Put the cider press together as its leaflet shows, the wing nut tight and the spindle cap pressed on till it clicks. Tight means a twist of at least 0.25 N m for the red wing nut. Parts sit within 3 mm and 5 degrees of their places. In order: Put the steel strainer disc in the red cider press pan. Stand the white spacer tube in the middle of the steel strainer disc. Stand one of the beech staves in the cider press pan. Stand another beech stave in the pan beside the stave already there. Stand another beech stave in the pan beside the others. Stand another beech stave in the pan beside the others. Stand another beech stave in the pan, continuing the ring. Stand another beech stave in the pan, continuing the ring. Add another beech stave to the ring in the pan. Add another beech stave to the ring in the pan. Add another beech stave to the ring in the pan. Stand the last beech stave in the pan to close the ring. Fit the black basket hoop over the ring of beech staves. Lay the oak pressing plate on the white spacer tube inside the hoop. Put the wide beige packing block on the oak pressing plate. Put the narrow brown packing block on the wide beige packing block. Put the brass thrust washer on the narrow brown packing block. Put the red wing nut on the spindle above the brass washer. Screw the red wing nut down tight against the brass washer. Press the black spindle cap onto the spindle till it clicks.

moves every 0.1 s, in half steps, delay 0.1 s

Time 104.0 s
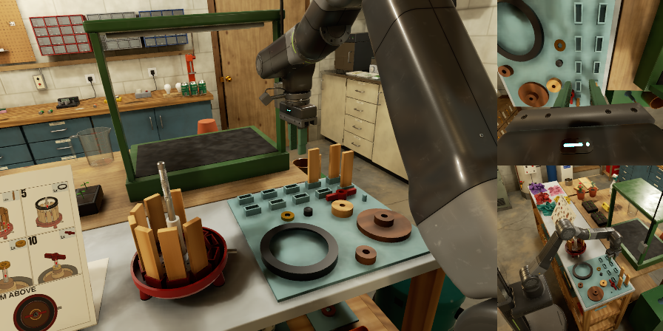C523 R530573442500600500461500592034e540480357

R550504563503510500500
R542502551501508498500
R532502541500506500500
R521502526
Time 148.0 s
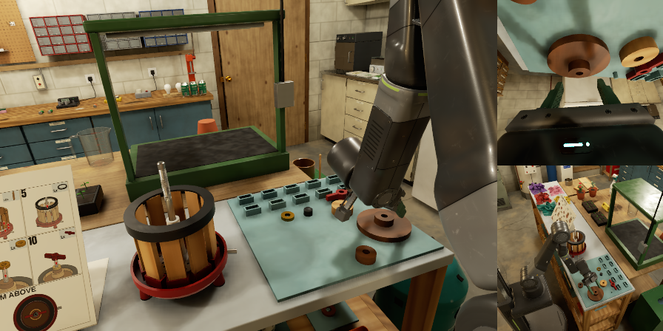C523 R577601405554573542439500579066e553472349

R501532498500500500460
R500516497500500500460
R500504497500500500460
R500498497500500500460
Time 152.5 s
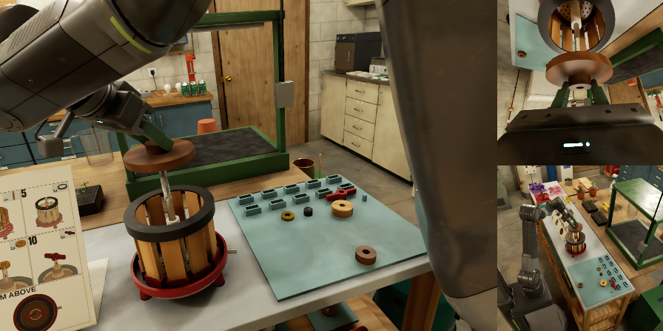C523 R458539376537573558416500554040e513465304

R500508497
R500508497
R501510498
R504510498
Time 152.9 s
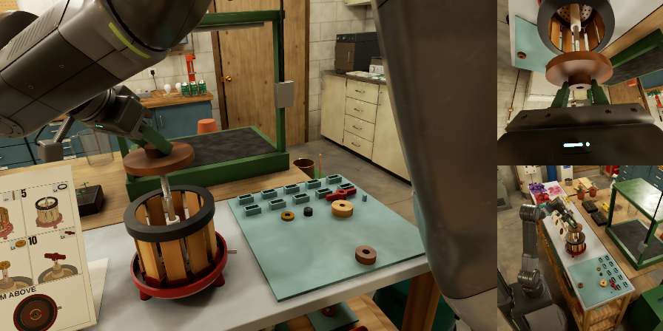C523 R457541376537573558416500554040e512465304

R504508498
R503504500
hold
R503498500
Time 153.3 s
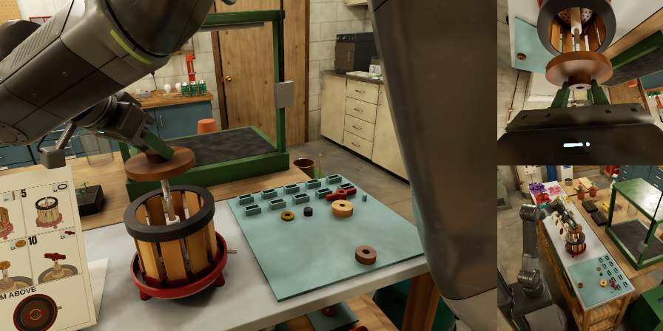C523 R458543376537573558416500554040e512466304

hold
R503506500
R503528500
R503554500
R501574498
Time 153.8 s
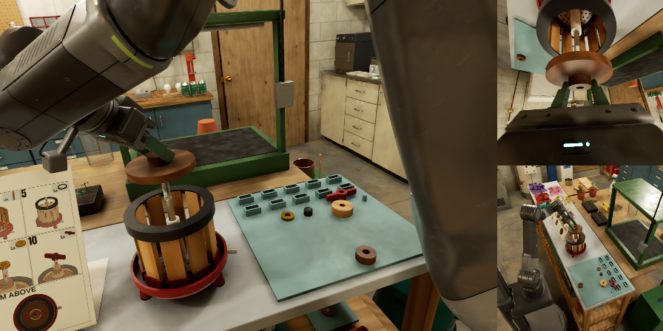C523 R458546376537573558416500554040e511466305

R501584498
R504582498
R504572498
R503554500
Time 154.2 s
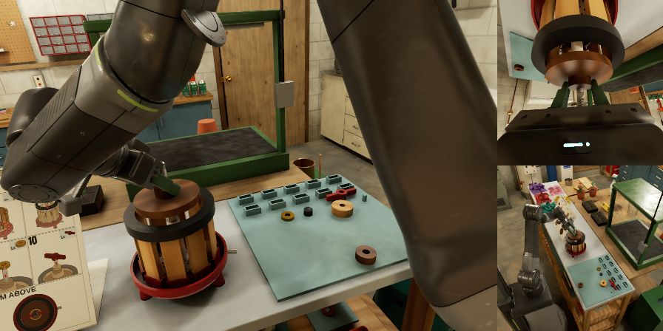C523 R458564376537573558416500554040e504471307

R503536500500500500518
R503516500
hold
hold
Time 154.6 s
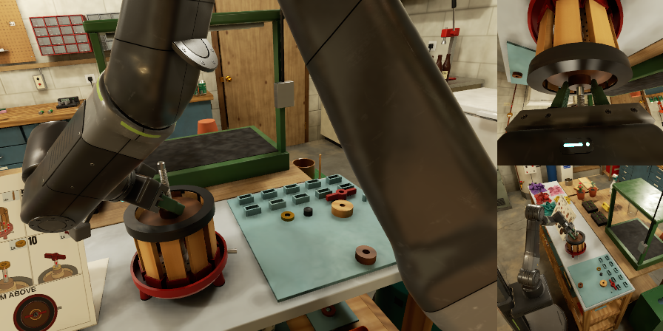C523 R458572376537573558416500554047e500474308

hold
hold
R492474481
R480448463
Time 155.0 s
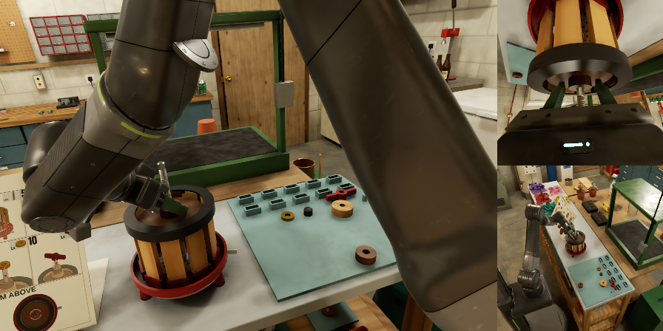C523 R458572376537573558416500554058e500474308

R475428444
R480422430
R502432431
R530454443499500502520
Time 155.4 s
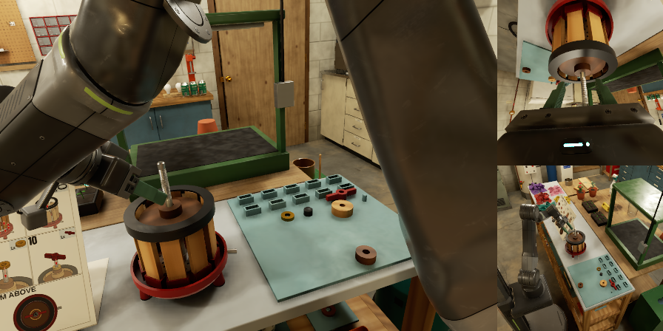C523 R452557363536573558415500553058e504470301

R566480472
R592500501498500499500
R605522534
R610538557
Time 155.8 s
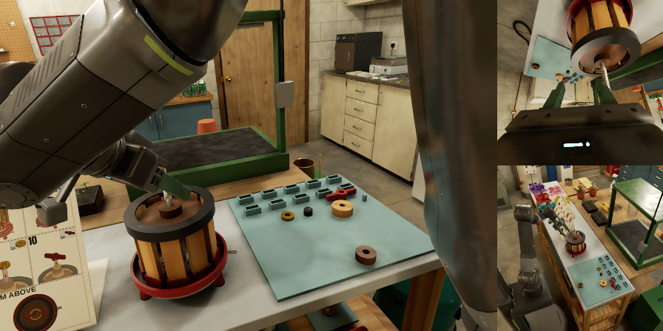C523 R468554359536573558415500553071e516463297

R608548569
R606550572
R604552575
R605552576
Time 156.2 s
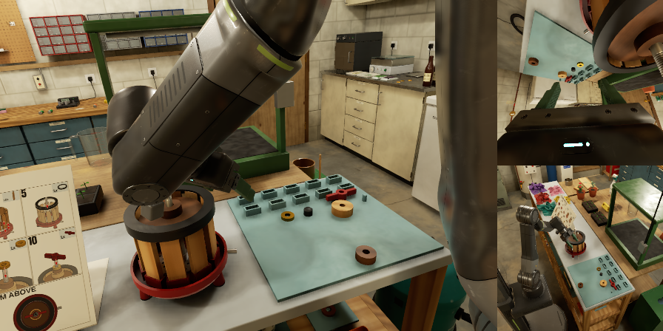C523 R491565374536573557415500553078e525460303

R605552576
R604552578
R604554578
R602554577
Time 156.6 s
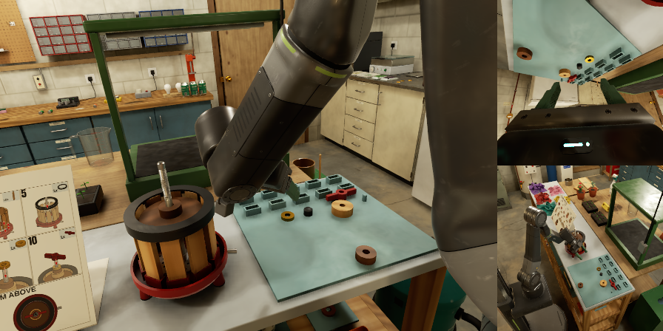C523 R513576391537573557416500553078e528461314

R604552575
R605552576
R602552577
R599552574
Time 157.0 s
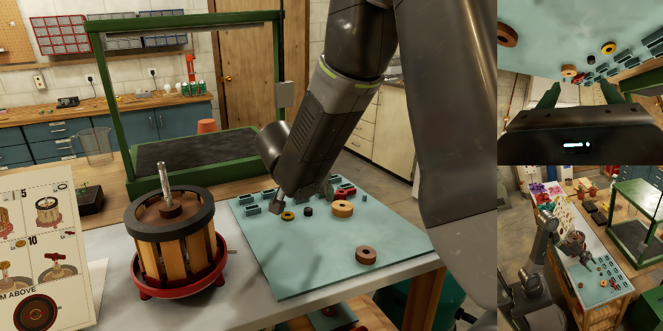C523 R536588407537574557416501554078e534466331

R590546567
R575538556
R556526542
R538518529
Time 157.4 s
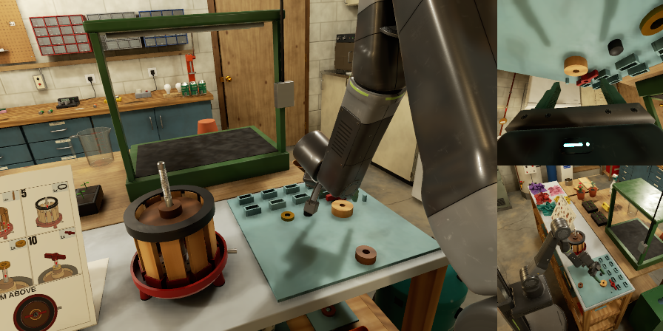C523 R553598421536574557416500553078e544473348

R522508514
hold
hold
hold
hold
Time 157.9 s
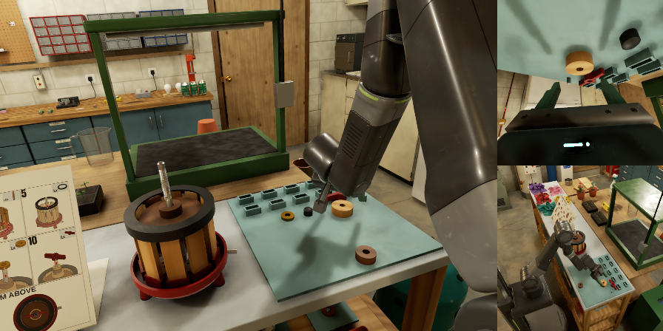C523 R557599424536573557415500553078e549475352

hold
R498498499
R497500498
hold
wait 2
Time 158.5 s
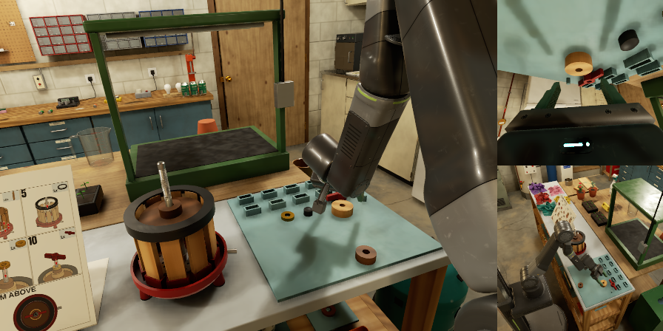C523 R557600424536573557415500553078e548475353

R500522497
R500544497
R501546498
R501536498502500501460
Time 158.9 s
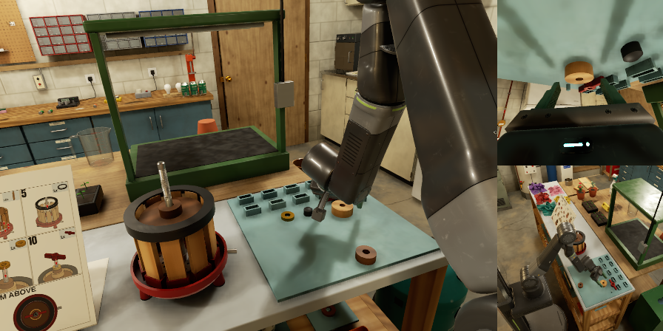C523 R557606424536573557415500553078e548478357

R501520496502500501460
R500504497500500500460
R500498497500500500460
R500498497500500500460
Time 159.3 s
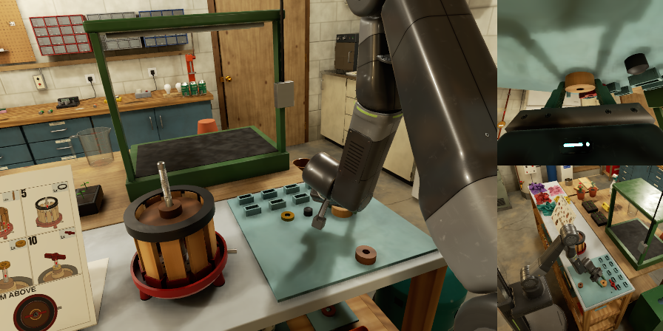C523 R557610424536573558415500553055e548482361

R501500498500500500490
R501494498500500500490
R500468497500500500490
R495440496
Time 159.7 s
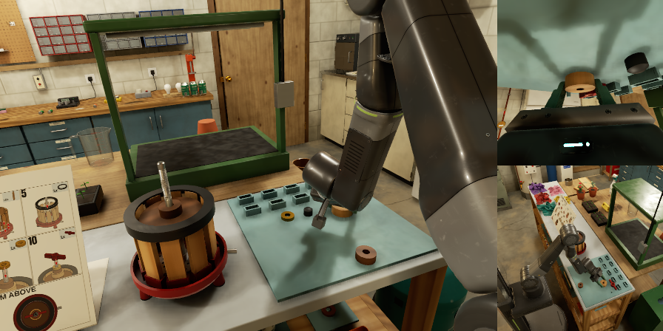C523 R557609424536573558415500553055e548481360

R475418486
R454412475
R423416462
R405424454
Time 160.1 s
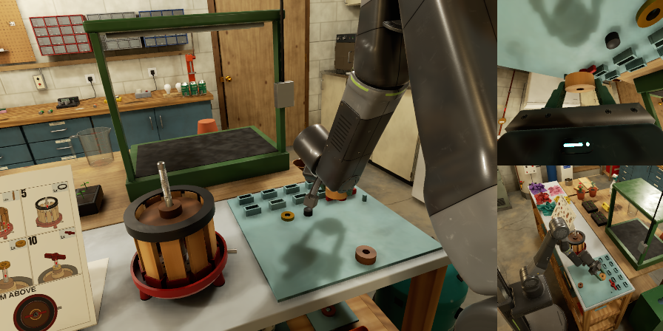C523 R550591420536573558415500553055e545471346

R396430449
R394430448
R394430448
R397430448
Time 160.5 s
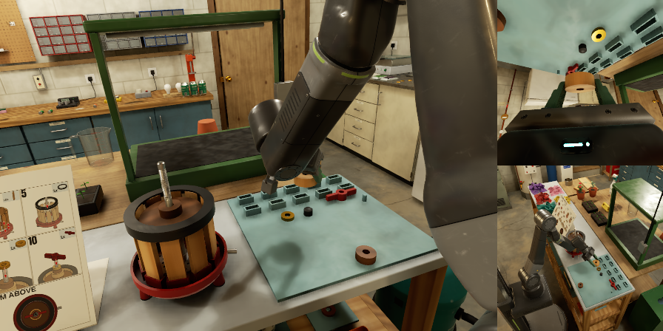C523 R527576409536573558415500553055e535464328

R396430449
R396430449
R397430450
R396430452
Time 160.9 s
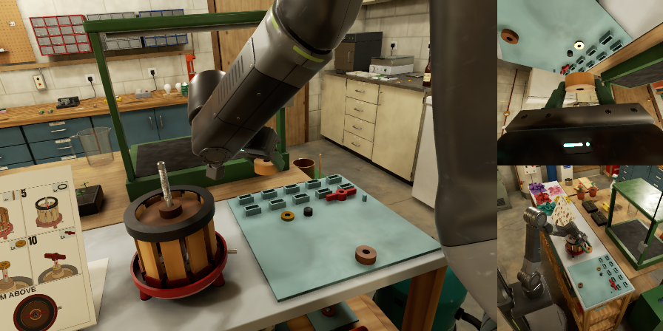C523 R504561398536573558415500553055e531460314

R396430452
R394430451
R393436450
R394448451
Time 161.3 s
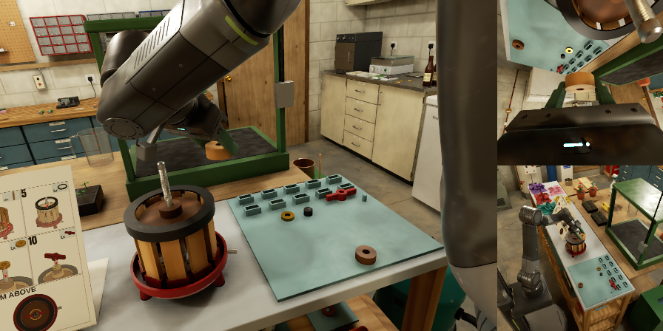C523 R481546387536573558415500553055e526460307

R404468455
R416488462
R442504474
R469514484
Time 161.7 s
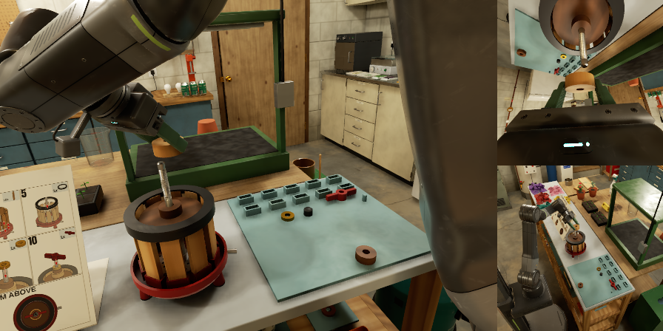C523 R460541377537573558415500553055e516464304

R488512493
hold
hold
hold
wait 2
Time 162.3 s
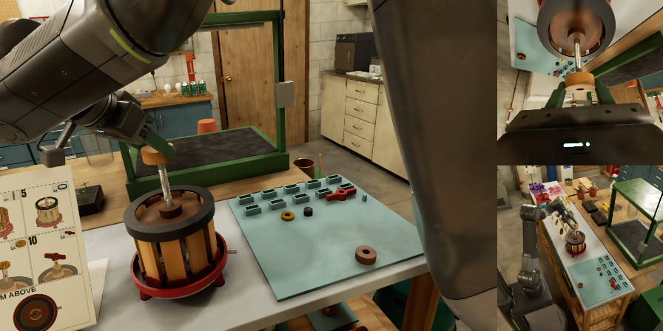C523 R457543376536573558415500553055e512466304

R507498500
hold
hold
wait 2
R500504500
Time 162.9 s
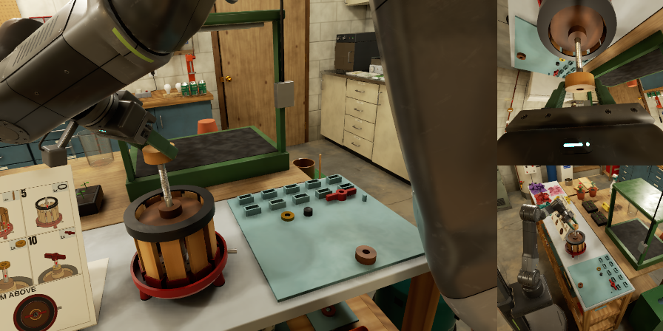C523 R458543376536573558415500553055e512466304

R500508500
R501510498
R503510500
R503510500
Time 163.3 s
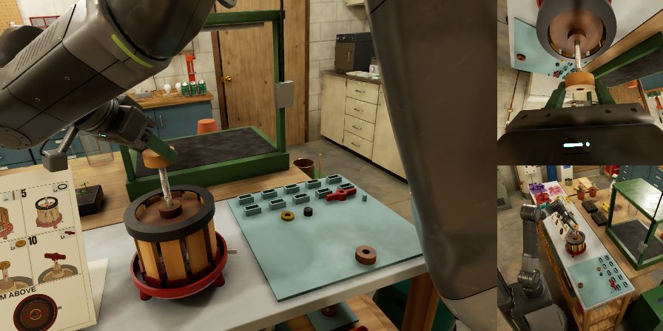C523 R458545376536573558415500553055e511466305

R503508500
hold
hold
R503504500
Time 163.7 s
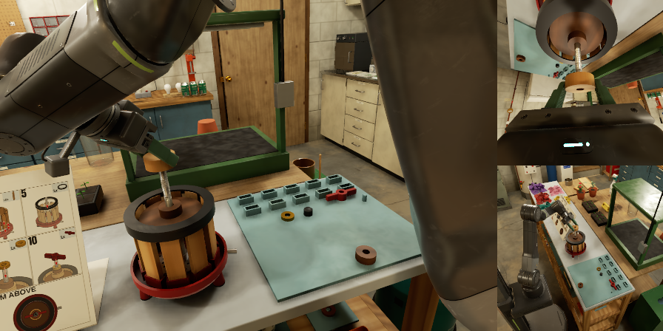C523 R458547376536573558415500553055e511466305

R503528500
R503554500
R503572500
R503578500
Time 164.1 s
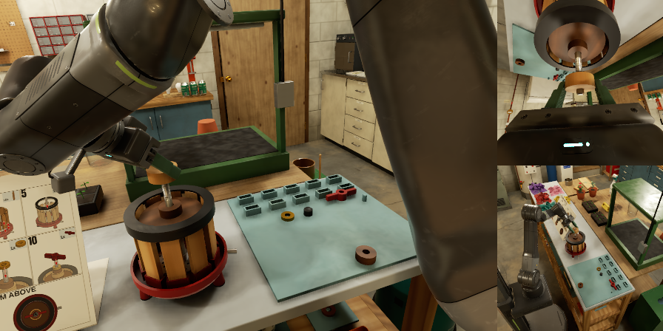C523 R458555376536573558415500553055e508468306

R503566500
R503546500500500500515
R503522500
hold
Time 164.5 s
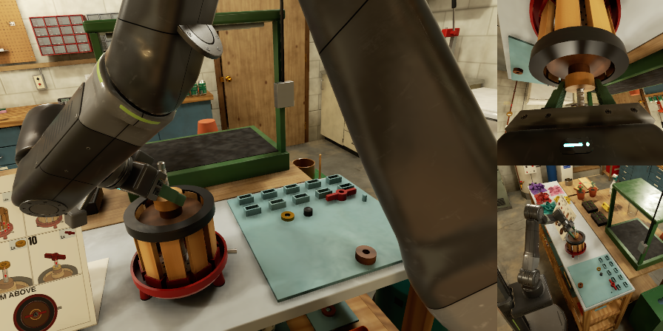C523 R458568376537573558415500553055e502472308

hold
hold
hold
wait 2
R492474481
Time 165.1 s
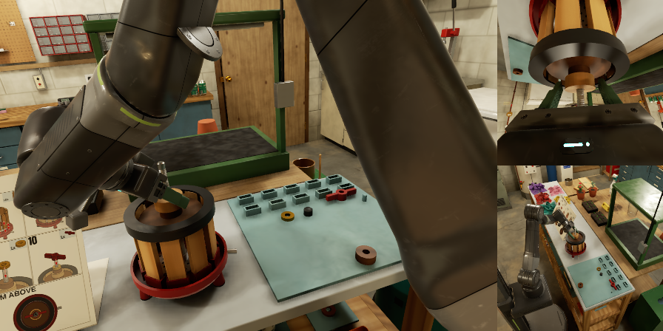C523 R458568376537573558415500553070e502472308

R480450463
R478430443499500502500
R482426434496502502500
R502442434494504505500
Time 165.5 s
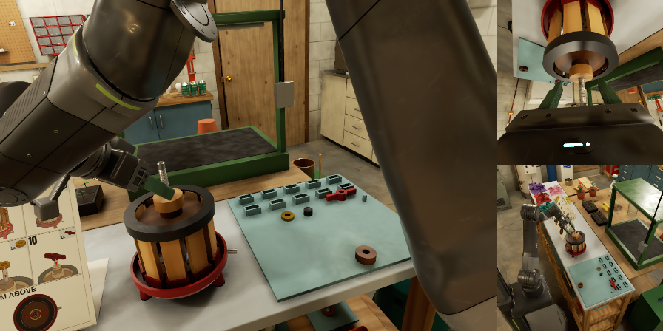C523 R454557367536573557415500553070e505470303

R525468444491506506500
R558498466487508508500
R585524486483510512495
R608544506482510514500
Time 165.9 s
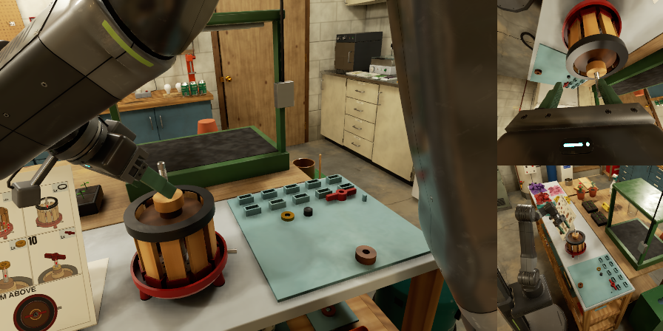C523 R461552358535580550418500557070e514464298

R618556516480510513500
R620560523480512513500
R619560524482512514500
R619560524484510515500
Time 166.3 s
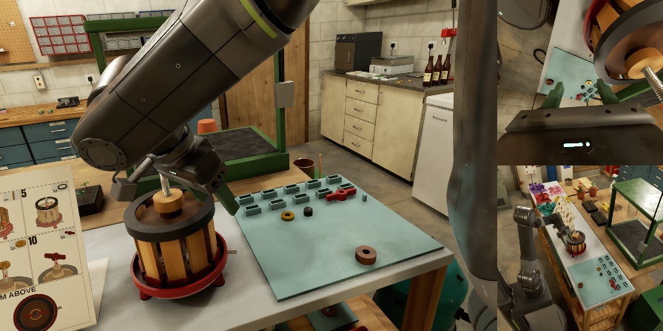C523 R486565361529589535423500564065e529458300

R621560526484510515500
R621560526484510515500
R618560526484510515500
R618560526485512516500
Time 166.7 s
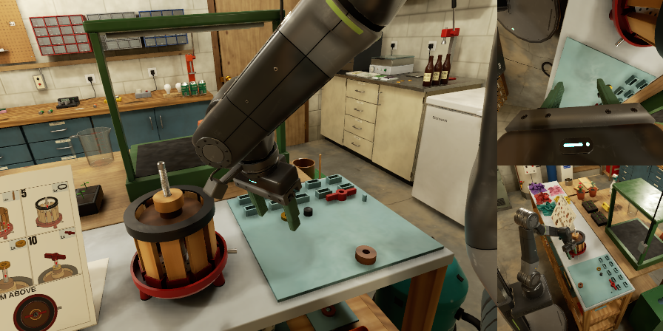C523 R512578367520596521428500570065e539456304

R618560526485512516500
R618560526485510516500
R614558525486510515500
R600552523488508513500
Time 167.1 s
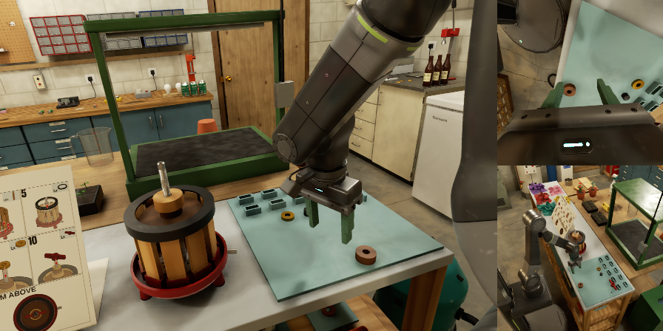C523 R538592372509599508434499576065e544457314

R584542521490506510500
R564532515492506507500
R544522511495504506500
R524510505498502503500
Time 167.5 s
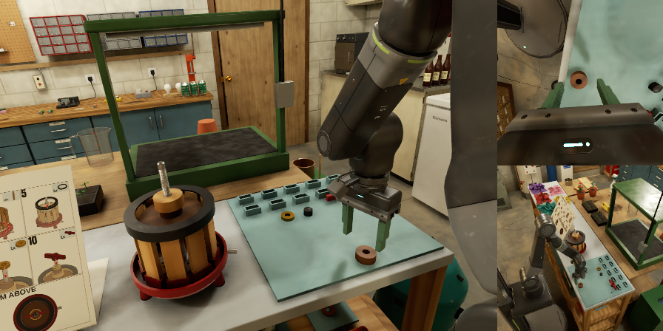C523 R554600376501600501439500579065e549461328

hold
hold
R498500499
R500504500
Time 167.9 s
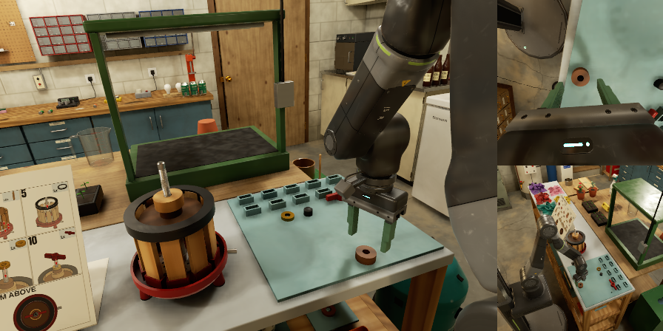C523 R556601377500600500439500579065e550462331

R498524499
R498544499
R498548499
R498538499
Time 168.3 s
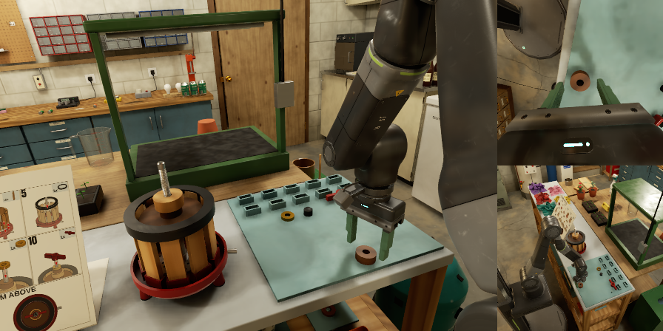C523 R556608377500600500439500579065e549465336

R500520497
R500506497
hold
R500498497500500500460
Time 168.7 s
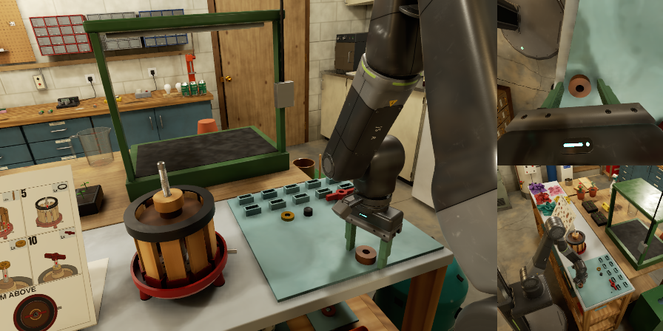C523 R556612377500600500439500579065e548468341

R501498498500500500460
R500500500500500500460
R500500500
R500498497500500500460
R500498497500500500490
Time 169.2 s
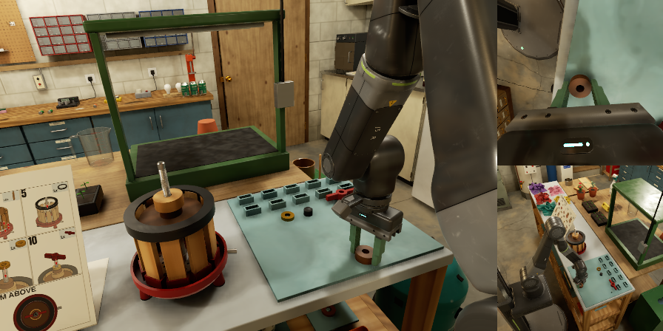C523 R556612377500600500439500579041e548468341

R501494498500500500490
R500470500500500500490
R496442499
R478422496
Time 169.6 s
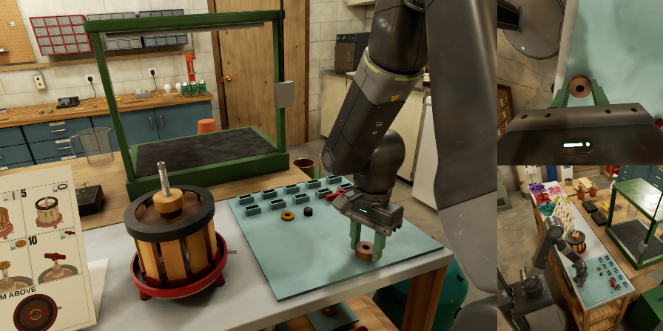C523 R555607377500600500439500579041e548466339

R455414496
R432420497
R417432498
R410440497
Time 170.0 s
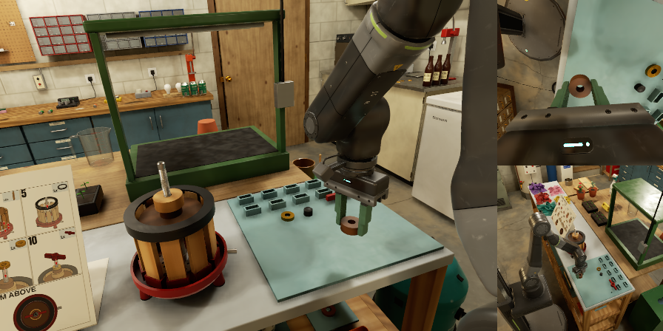C523 R544590377500600500439500579041e549459321

R408440496
R410440497
R408440499
R408440499
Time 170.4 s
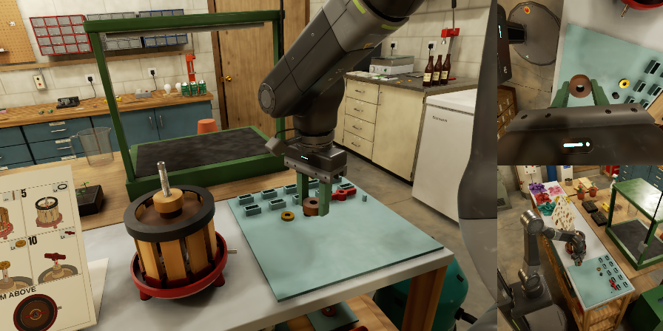C523 R525577376501600500439500579041e546456312

R410440497
R410440497
R410440497
R410442497
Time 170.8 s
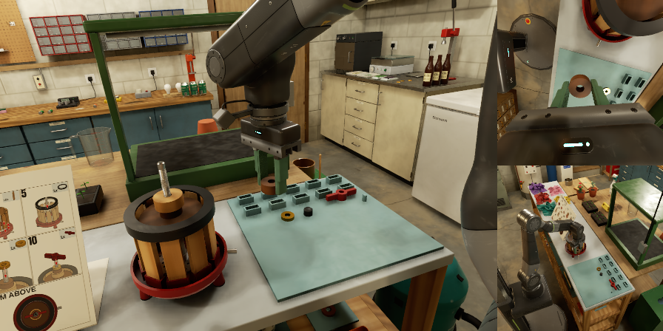C523 R505564376500600500439500579041e544456308

R410442497
R410440497
R410440497
R408446499
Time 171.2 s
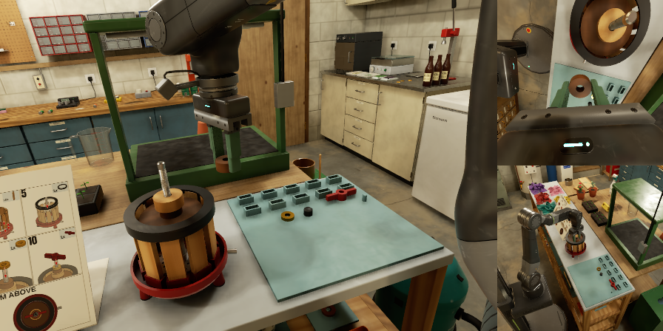C523 R484551375500600500439500579041e538457308

R407454498
R408470496
R415486496
R438506499
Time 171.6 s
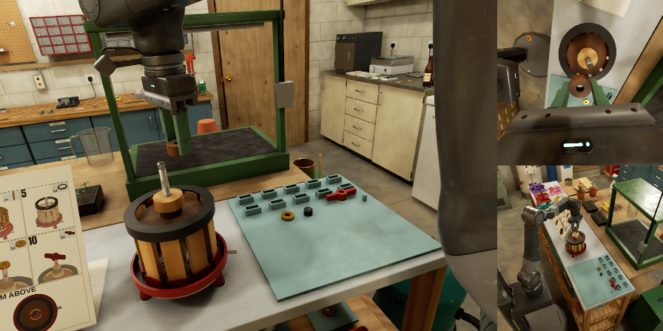C523 R464542375501600500439500579041e529460311

R466516499
R488512499
hold
hold
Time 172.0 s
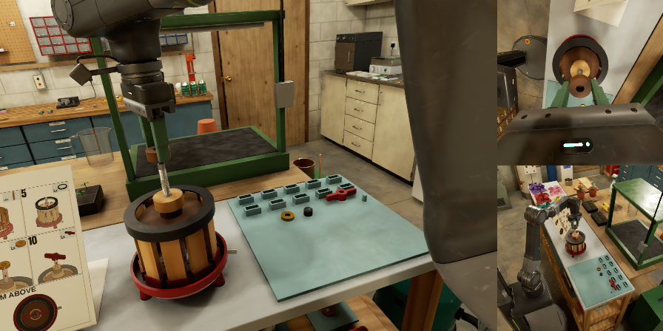C523 R457545375500600500439500579041e522463313

hold
hold
R504502498
R504506498
R503510500
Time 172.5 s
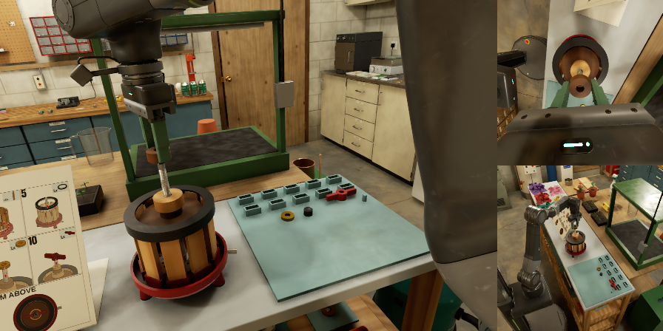C523 R457545375500600500439500579041e522463313

R503510500
R504510498
R504508498
hold
